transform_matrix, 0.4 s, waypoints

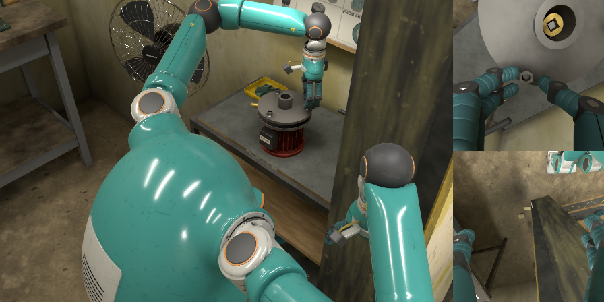R 182 -344 301, 0 0 -100, 0 100 0, 126, tips 0 -75 146, 12 74 147, -12 74 147. L 524 208 189, -1 1 -100, 42 91 1, 22, tips 0 20 145, 12 -19 147, -12 -19 147. Base. Camera -272 -660 1024, 38 64 -66, 85 -53 -3
right matrix: -1.000 -0.001 0.001 0.182 -0.001 1.000 0.000 -0.344 -0.001 0.000 -1.000 0.301; gripper: 0.126; thumb: 0.000 -0.075 0.146; index: 0.012 0.074 0.147; middle: -0.012 0.074 0.147
left matrix: -0.908 0.418 -0.008 0.524 0.418 0.908 0.011 0.208 0.012 0.006 -1.000 0.189; gripper: 0.022; thumb: 0.000 0.020 0.145; index: 0.012 -0.019 0.147; middle: -0.012 -0.019 0.147
base: 0.000 0.000 0.000

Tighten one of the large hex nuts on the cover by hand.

left matrix: -0.905 0.426 -0.008 0.524 0.425 0.905 0.010 0.208 0.011 0.005 -1.000 0.179; gripper: 0.011; thumb: 0.000 0.015 0.145; index: 0.012 -0.014 0.147; middle: -0.012 -0.014 0.147
